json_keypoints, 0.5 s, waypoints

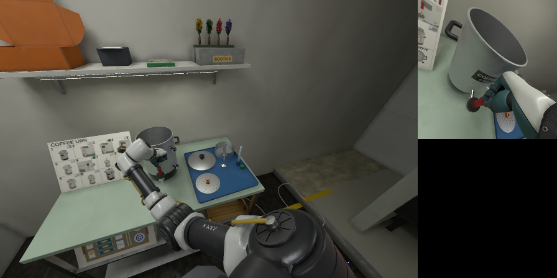R 615 -259 202, 1 0 -100, 59 -81 0, 0, tips 9 40 124, 18 47 124, 6 43 68, -10 41 61, -21 40 55. Base. Head -46 35. Camera 60 -65 747, 56 -59 -58, -72 -69 1
{"arm": {"points": [614.3, -258.8, 322.4, 609.1, -250.5, 202.4, 620.9, -266.6, 202.4], "thumb": [9.1, 40.2, 124.5], "index": [17.8, 46.8, 124.2], "middle": [6.2, 43.4, 68.1], "ring": [-9.9, 41.1, 61.0], "little": [-21.5, 39.8, 55.1]}, "base": [0.0, 0.0, 0.000], "head": [-0.803, 0.603]}

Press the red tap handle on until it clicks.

{"arm": {"points": [609.1, -255.7, 329.2, 603.5, -247.7, 209.2, 615.3, -263.8, 209.3], "thumb": [15.3, 43.2, 124.5], "index": [16.8, 50.7, 125.2], "middle": [6.2, 43.3, 72.3], "ring": [-9.9, 40.1, 64.6], "little": [-21.5, 39.8, 58.1]}, "base": [-0.3, -0.3, 0.000], "head": [-0.802, 0.604]}
